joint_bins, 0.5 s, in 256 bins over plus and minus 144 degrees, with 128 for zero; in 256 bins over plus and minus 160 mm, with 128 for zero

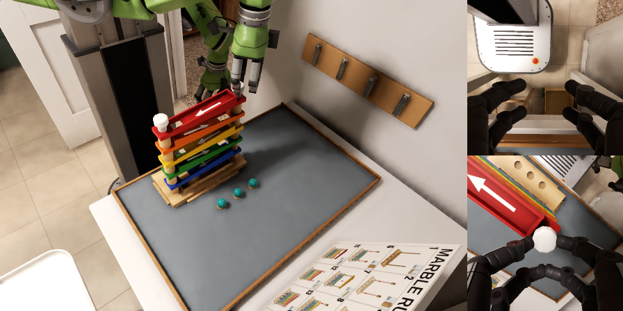R joints -49 -18 88 40 55 -141 -25, 354 120 1047, 0 0 -100, -63 78 0, 21, tips 18 -18 146, 18 19 145, -18 5 141, -18 -5 141. L joints -9 -61 28 109 30 -96 -52, 137 186 811, -9 0 -100, 1 100 0, 44, tips 19 30 146, 18 -30 147, -18 -30 146, -18 30 147. Torso joints 830. Base. Camera 752 -263 1446, -48 44 -76, 62 78 6

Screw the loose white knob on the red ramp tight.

128 127 130 126 127 130 138 12 128 128 128 127 128 128 128 128 128 128 128 128 128 128 128 128 128 128 128 88 128 128 128 128 128 128 128 128 128 128 128 128 128 128 128 128
